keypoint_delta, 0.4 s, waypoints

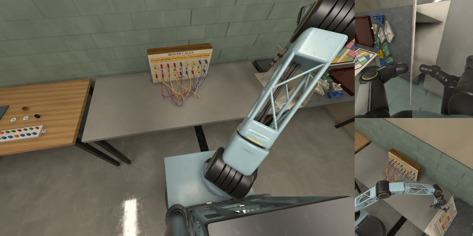R 769 503 770, 46 88 7, -87 47 -15, 24, tips 0 -25 158, 30 125 157, 0 23 160, -30 124 157. Base. Camera 782, 0 85 53, 100 0 0

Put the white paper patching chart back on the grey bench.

R520533500t500499500i500500500m500500500r500500500 B500500500
